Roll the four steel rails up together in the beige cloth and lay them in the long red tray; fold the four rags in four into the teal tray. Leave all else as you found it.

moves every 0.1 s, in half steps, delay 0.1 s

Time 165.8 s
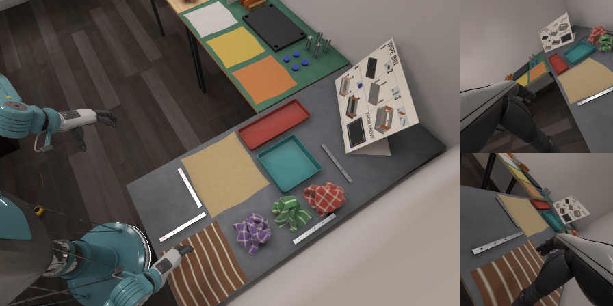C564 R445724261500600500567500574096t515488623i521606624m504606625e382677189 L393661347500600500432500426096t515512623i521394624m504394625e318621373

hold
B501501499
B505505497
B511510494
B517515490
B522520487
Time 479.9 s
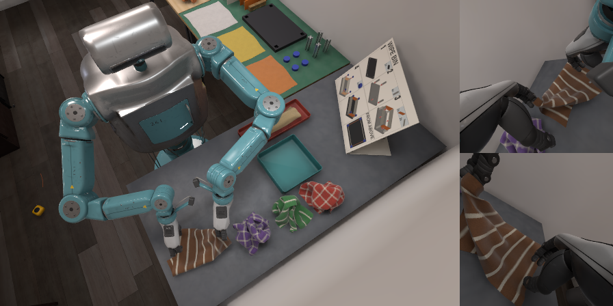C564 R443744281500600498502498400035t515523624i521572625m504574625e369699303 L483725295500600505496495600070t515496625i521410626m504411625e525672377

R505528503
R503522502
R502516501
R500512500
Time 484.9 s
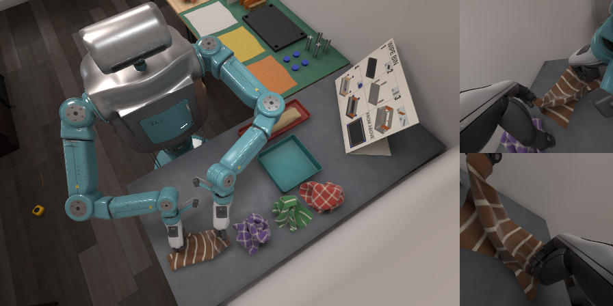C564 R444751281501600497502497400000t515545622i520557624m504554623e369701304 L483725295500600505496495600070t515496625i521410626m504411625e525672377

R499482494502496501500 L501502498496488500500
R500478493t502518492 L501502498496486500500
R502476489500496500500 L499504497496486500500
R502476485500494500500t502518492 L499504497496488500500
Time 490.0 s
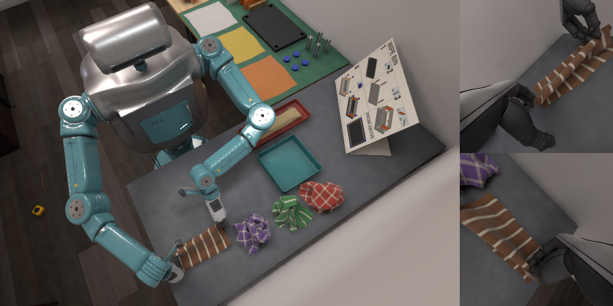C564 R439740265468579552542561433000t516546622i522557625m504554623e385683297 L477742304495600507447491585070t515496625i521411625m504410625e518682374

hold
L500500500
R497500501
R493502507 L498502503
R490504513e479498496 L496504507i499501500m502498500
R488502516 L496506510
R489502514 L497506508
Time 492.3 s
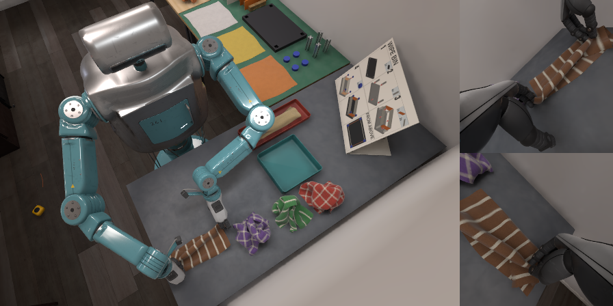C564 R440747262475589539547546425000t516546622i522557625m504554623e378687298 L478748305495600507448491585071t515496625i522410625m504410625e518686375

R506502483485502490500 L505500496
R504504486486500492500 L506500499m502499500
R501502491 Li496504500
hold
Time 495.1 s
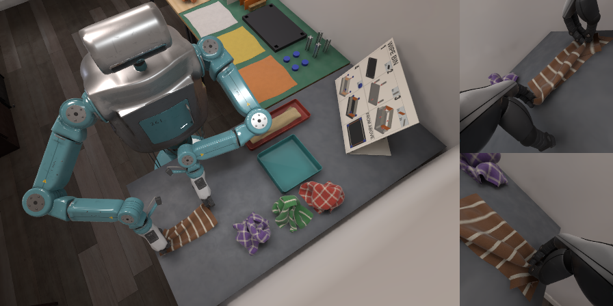C564 R427748281497600506553507415000t516546622i522557625m504554623e342691305 L462746325498600503447496585070t515496625i521411625m504411625e517690376

R503474492 L508458486498500496500e504472490
R504474490 L508458486497500498500e505470492
R504476490 L510458485497500498500
R505478489 L511462479
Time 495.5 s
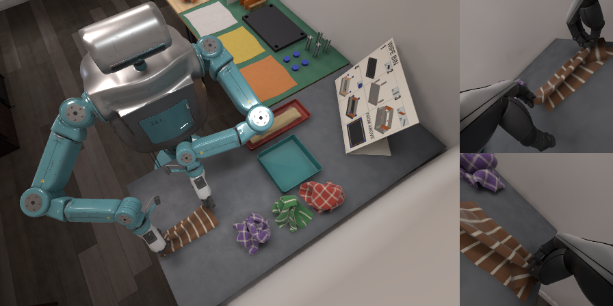C564 R428742279497600506553507415000t516546622i522557625m504554623e343689304 L464737322500600501447499585070t515496625i521411625m504411625e518684374

R506478487 L513466475
R507480485 L515468472i498505500
R509482482 L518472471
R509482482 L519472469
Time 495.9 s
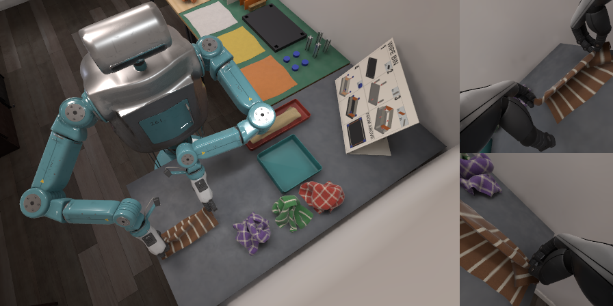C564 R429738277497600506553507415000t516546622i522557625m504554623e344688303 L467731316500600501447499585070t515496625i521411625m504411625e518680374

R509484482 L518472467
R511484483 L518472467
R511484483 L517472468i498504501
R509484482 L520474468m501496501e501478494
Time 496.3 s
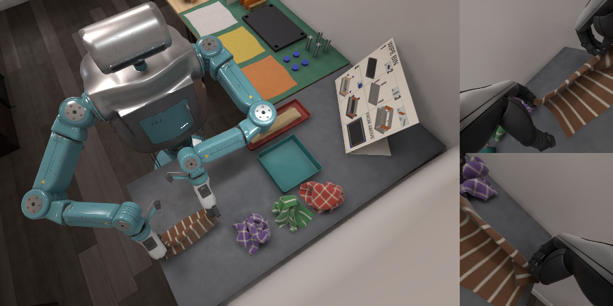C564 R431735273497600506553507415000t516546622i522557625m504554623e347687302 L471726309500600501447499585070t515496625i521411625m505411625e518677373

R510486480e514488490 L520480468e500480496
R512494477 L519488465i498504500e498488496
R516500475502500501500 L519496465m500496500e496494495
R517506473503500502500 L522506464i498504499e495498497
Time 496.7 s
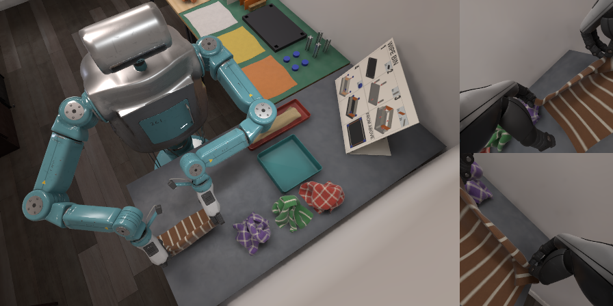C564 R434733268496600507553508415000t516546622i522557625m504554623e350685300 L475723302500600501447499585070t515496625i521411626m504410626e518674371

R516508470 L523512463m500497499
R516508470501500503500 L522514464
R517510473502500504500 L521514466
R518508471503500502500 L523514463i499501500
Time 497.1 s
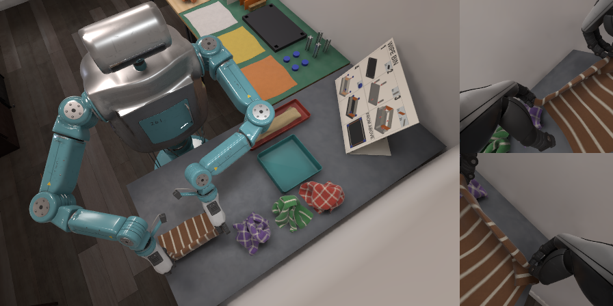C564 R438735262494599509553511416000t516546622i522557625m504554623e357686299 L480726294500600501447499585070t515496625i521413625m504409625e516675370

R516508470 L523514463m501499500
R516508470502500501500 L522514464i499500500
R518510471 L522514464
R517510473502500501500 L521518466i499499500m501500500
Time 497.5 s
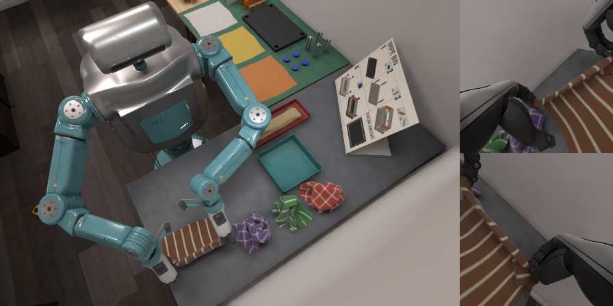C564 R442737256493599511552513416000t516546622i522557625m504554623e363686298 L484729287500600501447499585070t515496625i521413625m504409625e513676369

R515512476503500502500 L520522468
R513516480503500502500 L518526471
R510518480 L519530474i498499500m501501500
R510520480502500501500 L518534476
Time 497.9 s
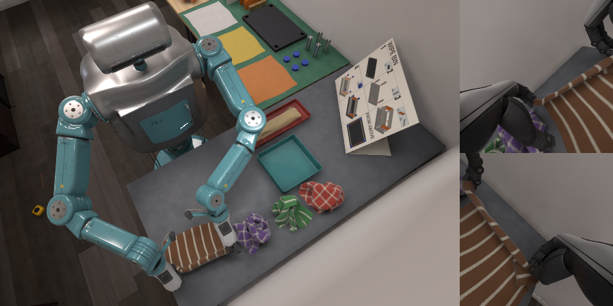C564 R444740251492599513552516416000t516546622i522557625m504554623e369687297 L488735280500600501447499585071t515496625i521412625m504409625e508679367

R512520481503500502500 L516534477i498499500
R511520483502500504500 L516536477m501501500
R511520483502500504500 L516534477i499499500m501502500
R511520483503500502500 L516534477
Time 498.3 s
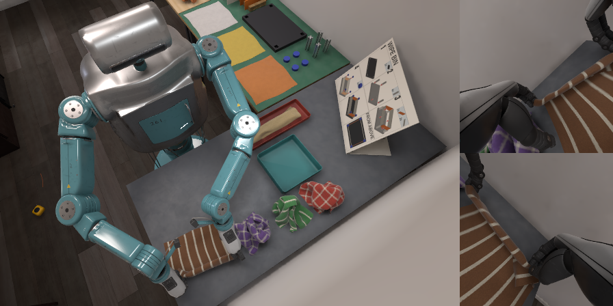C564 R446744248490598516552518417000t516546622i522557625m504554623e374687298 L491741276500600501447499585070t515496625i521411625m504410625e504681365

R511518483503500502500 L515532476i499498500
R505512489 L510520485m501501500
hold
hold
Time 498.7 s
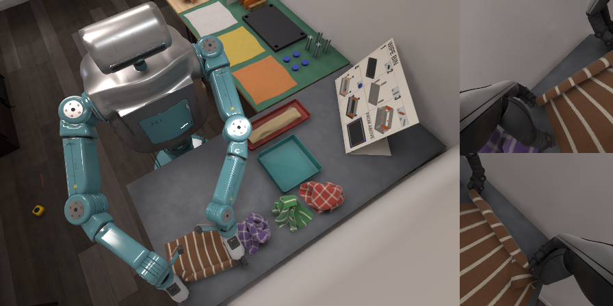C564 R448747245489598518552521417000t516546622i522557625m504554623e381687298 L494746273500600501447499585070t515496625i520410626m505411625e497683363

L500500500i501501500m499499500
R502500501
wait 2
R501500498t502516492i498486494 L500498500
Rt501507497i498491497m501499500 L500496500
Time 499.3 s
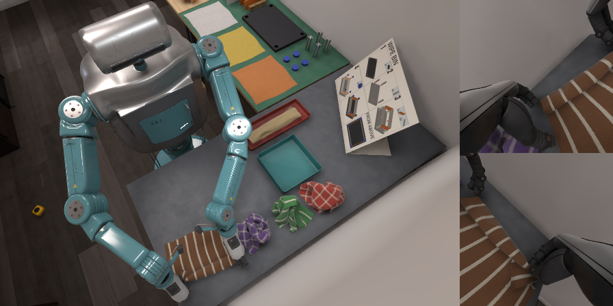C564 R448747245489598518552521417000t516546622i522557625m504554623e381687298 L494746273500600501447500585070t515496625i521410626m504411625e498683363

R502500497t500494501i499500499m501504501 L500494500
R502500497t500489503i499503501m500505502 L500492500
R500500496t500483503i499508501m500511502 L500492500
Rt500489502i500505501m500505501 L500494500
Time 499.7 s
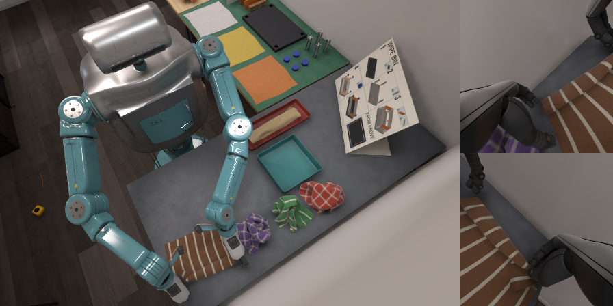C564 R448747245489598518552521417009t515536624i521560625m504560625e382687298 L494745273500600501447500585070t515496625i521410626m504411625e498683364

R499498497t500490500i500507500m500507500 L498494499
R501496498498500499500t500499500i500501500m500501500 L499490502e512490500
R502484501495500497500t500495500i500505500m500505500 L497480508e524486503
R500472504492500495500t500497500 L498472515e531486507
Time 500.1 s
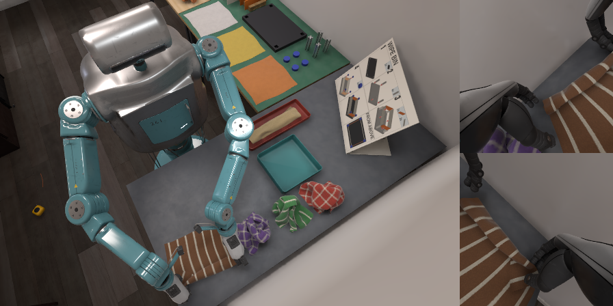C564 R448746244490598517552520417021t515528624i521565625m504565625e382687298 L494743273500600500447500585070t515496625i521410626m504410625e499682363

R497462508488500493500 L496466518e531484510
R500464512488500493500t500501500i500501500m500499500 L495464520
R504474517490500494500t500501500i500499500m500499500 L492466528498500499500t501496500i500502500m500502500
R511486521490500494500t500503500i500497500m500497500 L492468535t500499500
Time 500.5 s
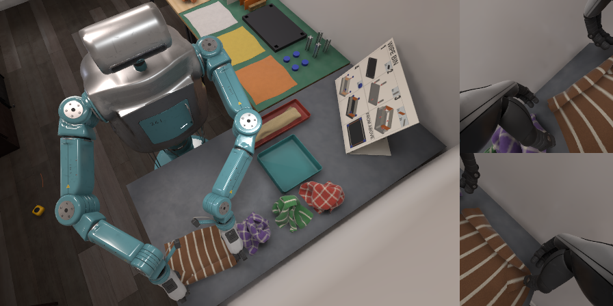C564 R449738246495600507553509415026t515527624i521568625m504567625e373687297 L492735278501600499447501585070t515495625i521411626m504411625e508678366

R515496526490500494500t500504499m500499499 L492470542498500499500t500497500i500502500
R517502529490500494500t501509498i500495499m500497499e487504502 L491472544498500499500t500491500i500506500m500504500
R519502530493500493500t500501500i500499500m500499500 L490472543498500499500t500499500i500501500m500501500
R517502529493500493500t500505499i500496499m500498500 L489472545498500499500t500493500i500505500m500503500
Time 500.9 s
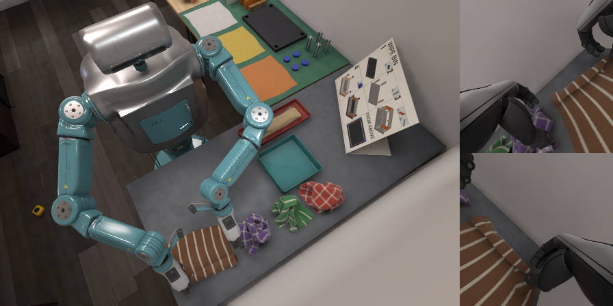C564 R452738251499600501553501415017t516532623i521564625m504565625e371688298 L491730286502600498447503585061t515490625i521415626m504414625e515677370

R517504529492500495500t499497501i500499501m500499501 L489472545498500499500t500502500i501500500
R516504527492500495500t500499500i500500501m500501500 L491474541498500499500i500501500
R513502517495500497500t501508498i500495498m500497499 L495484527499500497500i500499500
Rt500500501i500498500m500498500
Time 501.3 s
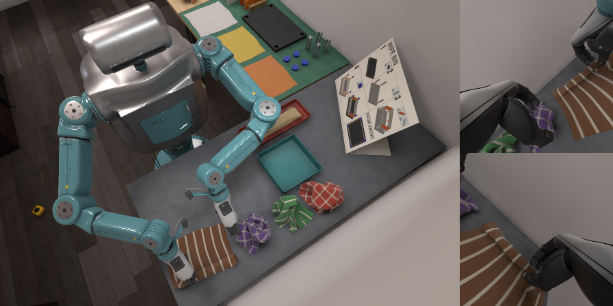C564 R456738257504600494553493415016t515532623i521562625m504564625e370690299 L489724295503600495447506585060t515490625i521416626m504416625e522675375

Rt500503500i500496499m500499500
Rt501509497i499492498m500497499
Rt500499500i499500500m500500501
Rt500506498i500497499m500498499
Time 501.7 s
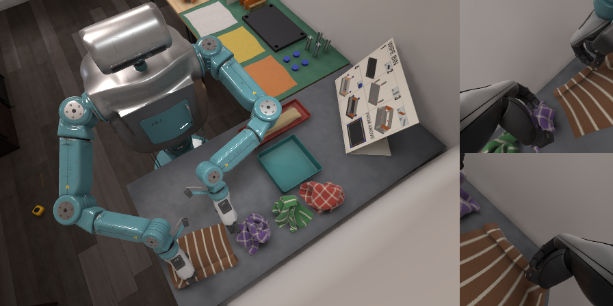C564 R456739257504600494553493415003t516540622i520555624m504561624e370690299 L489724296503600496447505585060t515491625i521416626m504416625e522675375

R504506505498502499500t499494502i501504502m500501501
R512518515497506498500t500503499i500498499m500499499
R520528522497510498500t501507498i500495498m500497499
R521532523497512498500t500496502i500503501m500499501
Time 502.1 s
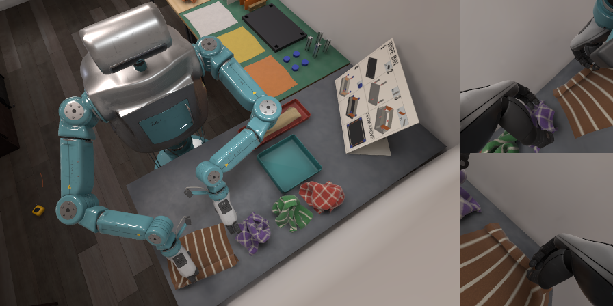C564 R458741259504600493550492414006t516538623i521556624m504561625e371692299 L489724295503600496447505585060t515491625i521416626m504416625e522675375

R520532522497512498500t499494502m500500501
R519528519497510498500
R513524513497508501500
R506518506
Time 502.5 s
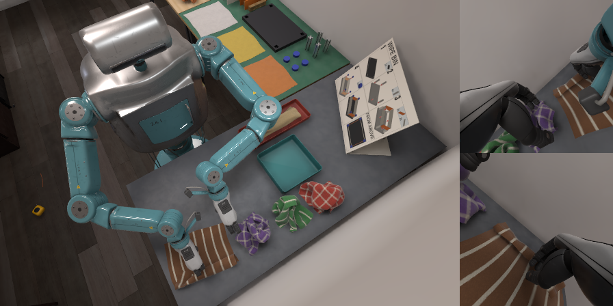C564 R462748263505599490542489410011t515534624i521560626m504560625e377698302 L489724296503600496447505585060t515491625i521416626m504416625e522675375

R502514504
R500514500
R500510500
hold
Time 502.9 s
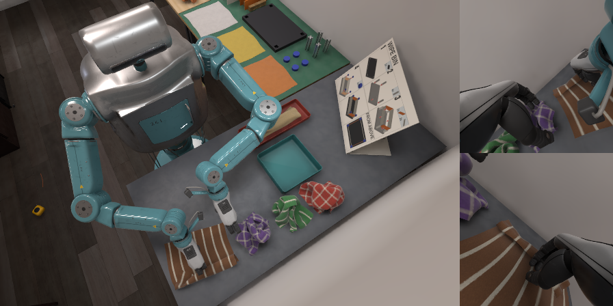C564 R462750264505599490542489410011t515534624i521560626m504560625e377699303 L489724296503600496447505585060t515491625i521416626m504416625e522675375

hold
R498506499t501496501i500503500m500503500
R499506497502500501500t501495501
Rt501492501i500505500m500504500
R500506500503500502500i500502500m500502500
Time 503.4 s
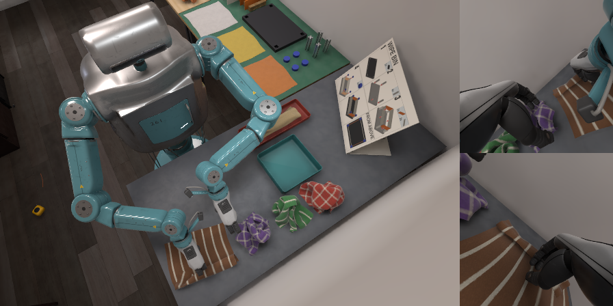C564 R463750263504599490542489410016t515533624i521563626m504563625e378698303 L489724296503600496447505585060t515491625i521416626m504416625e522675375

R500506500t500489501i500504500m500504500
Rt500491501i500501500m500502500
R500508500503500499500t500487500i500505500m500505500
R500508500504500500500t500490500i500502500m500502500
